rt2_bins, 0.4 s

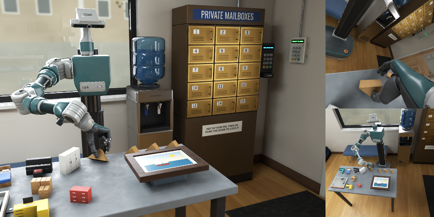R 542 43 36, 15 22 -96, -82 57 0, 56, tips 15 10 124, 24 82 126, 6 81 125, -10 40 66, -21 39 60. Base. Camera 1673 38 479, -95 23 -23, 23 97 0

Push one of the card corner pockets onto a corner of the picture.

0 133 125 125 128 128 128 113 126 128 128 128 128 128 128 128 128 128 128 128 128 128 128 128 128 128
